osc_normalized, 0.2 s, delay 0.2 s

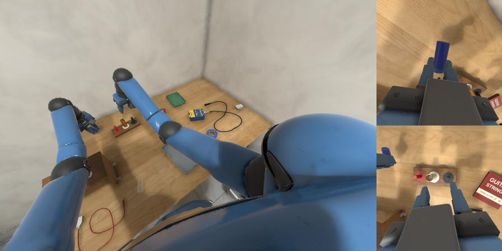R 732 48 942, 27 26 -93, 43 -89 -12, 46. L 749 260 844, 15 -8 -99, 58 -80 15, 24. Base. Camera 99 -34 1438, 56 -28 -78, -45 -89 0

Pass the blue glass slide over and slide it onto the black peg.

[0.014, 0.009, 0.063, 0.056, 0.023, 0.000, 0.03, 0.003, -0.142, 0.025, -0.147, -0.097, -0.325, 1.00, 0.000, 0.000, 0.000]
